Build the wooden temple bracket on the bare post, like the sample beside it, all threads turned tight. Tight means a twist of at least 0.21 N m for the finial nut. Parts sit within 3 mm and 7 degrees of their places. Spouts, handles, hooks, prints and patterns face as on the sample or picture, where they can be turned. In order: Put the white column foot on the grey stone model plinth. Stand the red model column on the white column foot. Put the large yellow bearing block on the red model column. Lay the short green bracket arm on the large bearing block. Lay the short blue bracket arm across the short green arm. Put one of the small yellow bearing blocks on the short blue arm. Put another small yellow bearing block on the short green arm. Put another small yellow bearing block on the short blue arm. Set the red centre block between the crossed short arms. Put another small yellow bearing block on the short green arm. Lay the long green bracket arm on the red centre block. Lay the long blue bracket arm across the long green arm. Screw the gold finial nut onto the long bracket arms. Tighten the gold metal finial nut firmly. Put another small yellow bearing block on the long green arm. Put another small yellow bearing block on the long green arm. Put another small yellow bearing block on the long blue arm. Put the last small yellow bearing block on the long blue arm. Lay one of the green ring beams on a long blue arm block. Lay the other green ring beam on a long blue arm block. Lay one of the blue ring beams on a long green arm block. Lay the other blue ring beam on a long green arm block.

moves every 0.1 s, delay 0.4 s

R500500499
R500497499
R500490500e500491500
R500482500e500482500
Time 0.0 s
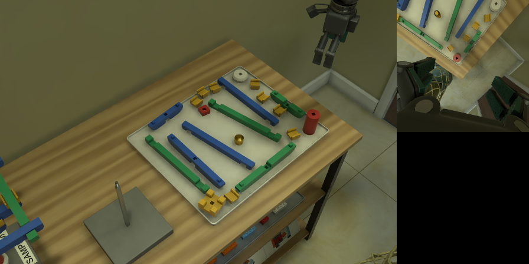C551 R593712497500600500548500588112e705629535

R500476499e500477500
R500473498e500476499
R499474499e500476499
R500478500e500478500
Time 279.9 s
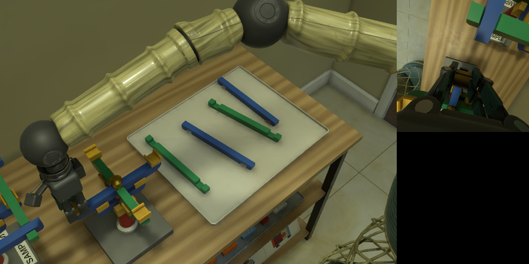C551 R432726381501600500436501577032e532641441

hold
R500490500
R501479500
R503470502500502500500
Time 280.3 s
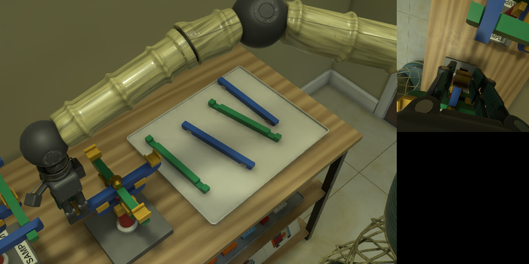C551 R432726381501600500436501577039e532641442

R506468505500504500500e506481507
R510476510500507500500e507481515
R515488514500510500500e509481522
R521495520500514500500e511479529
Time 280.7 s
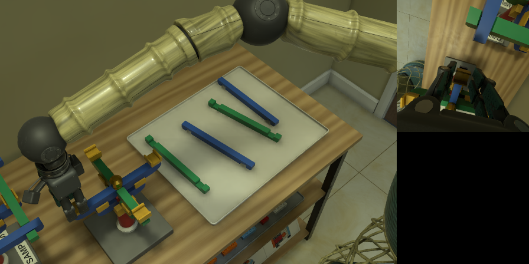C551 R432722382501600500436501577039e533639442

R526497524500517499500
R528498526500518499500
R528499527500518500500
R528499526500518500500e518478530
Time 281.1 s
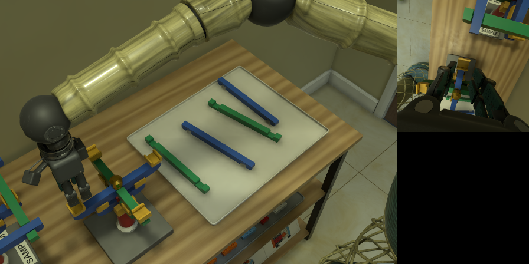C551 R436712386500600500444500583039e536630448

R528499526500519499500
R528500527499519499500
R528500527500519499500
R528500526500518499500e520481523
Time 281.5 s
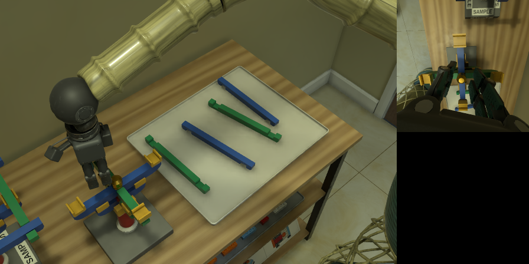C551 R447711397500600500468500595039e543619461

R528500526500518499500e520483523
R528501527500519499500e521483521
R528502527500519499496e521483519
R528507526500518500500e520485517
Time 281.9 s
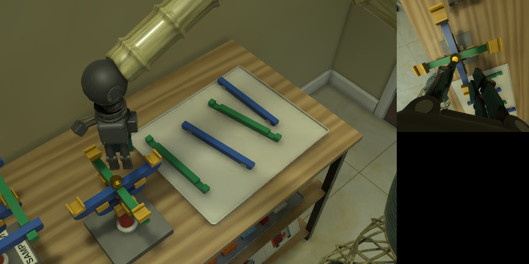C551 R460711408500600500496500600039e552609472

R528514525500518500500e518488515
R526526525500518499500e512494512
R524536524500517499500e506499510
R520543520500514499500e499506507
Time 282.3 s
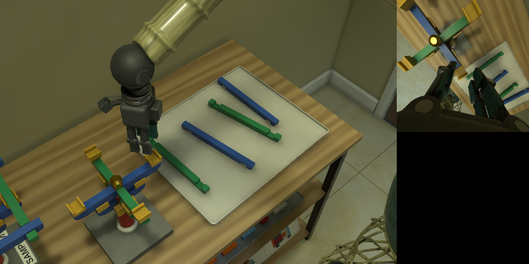C551 R470712419501600500521500598039e561602482

R517547517500512500500e494510503
R515549514501510500500e490513500
R514550512501508500500e487516498
R512550512500508500500e486518497
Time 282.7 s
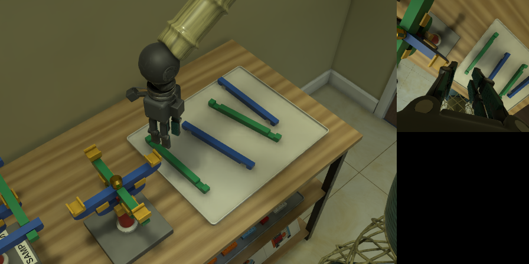C551 R483722431501600499549500587035e567598488

R512550512500508500500e485519496
R511548511500508500500e485520495
R510544509500507500500e485520494
R506536505e487518495
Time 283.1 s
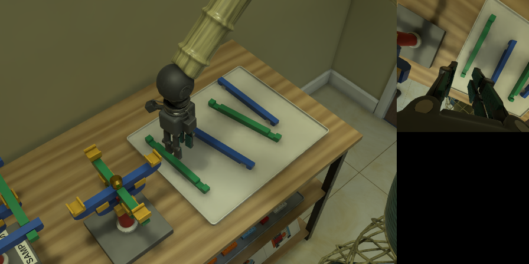C551 R490744438501600500562500578035e563604488

R503527502e489514495
R501518501500501500500e492510495
R500511500e495507497
R500506500e497504498
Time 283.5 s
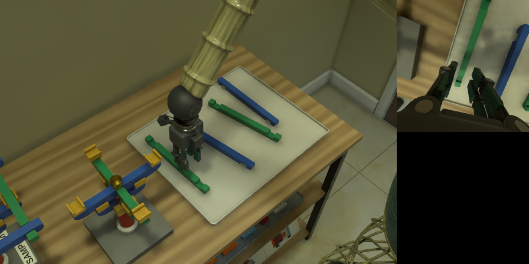C551 R495762442501600499570500571035e557613487

Re499501499
R500501500
hold
hold
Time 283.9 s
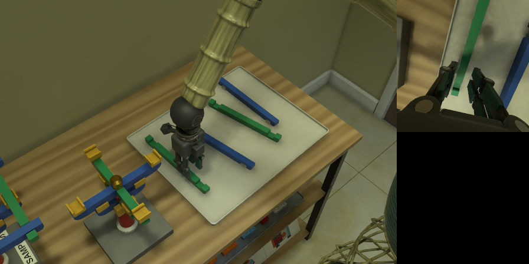C551 R496774443501600499572500569035e553618485

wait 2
R499505499501500501500
R498510499
R499514499e494510497
R499514500e495510500
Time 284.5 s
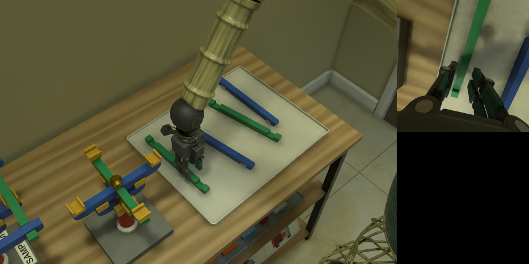C551 R496775443501600499572500569035e552619485

R500512500e495508498
R500507500e497505498
R501504499
hold
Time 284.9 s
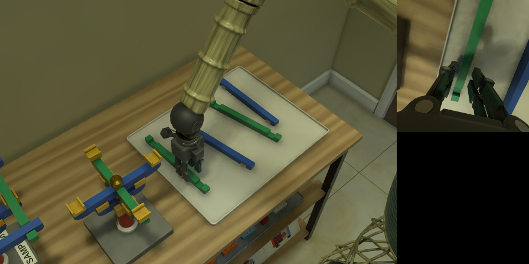C551 R495778443501600500572500569035e551621483

R500500500
R500500500500500501475
hold
hold
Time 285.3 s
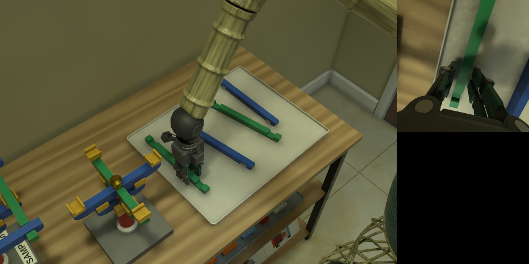C551 R495782443500600500572500569035e549624482

hold
hold
hold
R500490499
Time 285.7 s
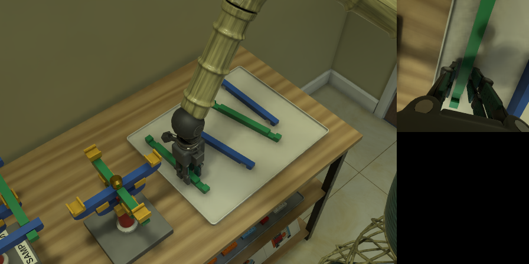C551 R495782443500600500572500569023e549623482

R499479498
R498466495e512480505
R498457490e515475505
R496453484e515472500
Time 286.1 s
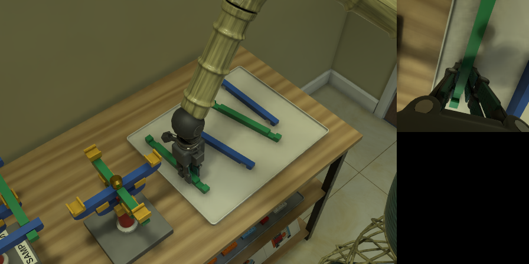C551 R495782443500600500572500569020e549623482

R495452481500501499500e514473497
R494451480500502499500e514474496
R494451480e514475495
R494452480500501500500e514476494
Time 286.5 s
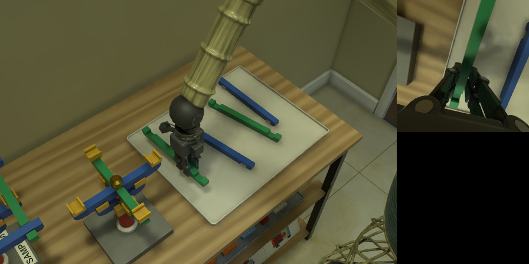C551 R495766440499600500572500569020e554615483

R494452479e513478494
R493452477500501500500e512479492
R492453476500502500500e511481490
R492456474
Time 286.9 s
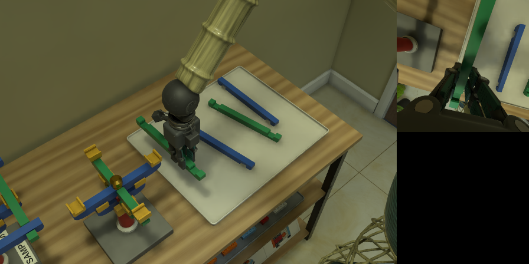C551 R492745431500600500573500568020e560603481

R491459471499502500500
R491467470
R491478472500501500500e497494484
R492487477500501500500e495498487
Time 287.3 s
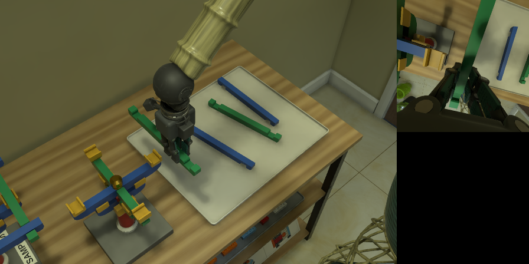C551 R489725421500600500575500566020e566593478

R494495483e495500489
R497505490500501500500e495503492
R499512496e494505496
R500513499
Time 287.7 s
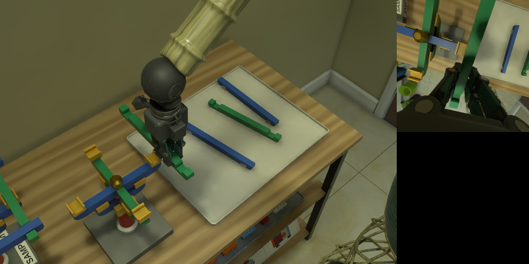C551 R485712409500600500576500565020e567588470

R500511500
R500506500
R500503499
hold
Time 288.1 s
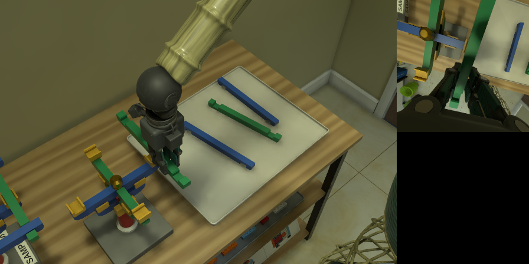C551 R484715406500600500577500564020e564589467

hold
hold
hold
hold
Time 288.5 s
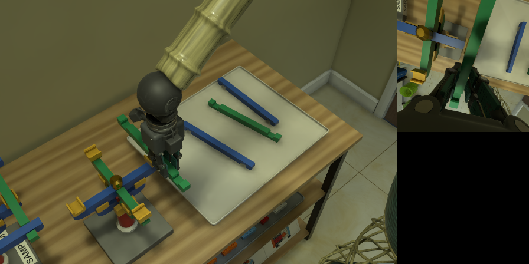C551 R484717405500600500577500564020e563591466

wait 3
R501501500
R501503501
R501505501
R500505501
R500504500500500499500
R500504500
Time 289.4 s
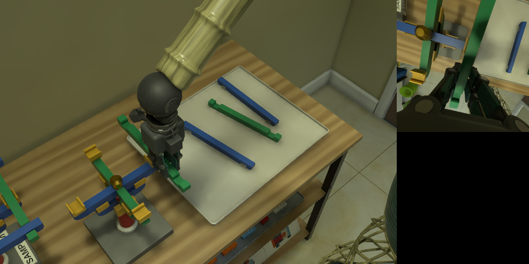C551 R484718406500600500577500564020e563591466

R500505500
R500505500
R501504499
R501504499
